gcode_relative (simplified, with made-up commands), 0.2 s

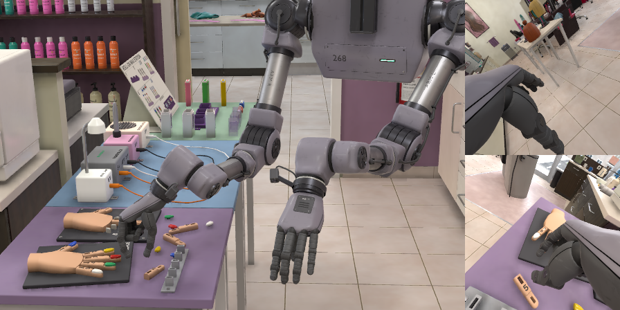R 586 -380 58, 17 7 -98, 36 -93 0, 14, tips 15 26 125, 22 67 126, 5 43 74, -11 40 66, -27 38 60. L 675 17 138, 14 -4 -99, -99 -11 -13, 96, tips 15 12 123, 26 -105 124, 5 -106 125, -16 -106 122, -40 -102 103. Base. Camera 1807 446 739, -86 -41 -30, -42 91 -2

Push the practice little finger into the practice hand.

T1 G91 G1 X-1.7 Y2.7 Z-0.1 A-1.1 B1.4 C17.1 S14.8
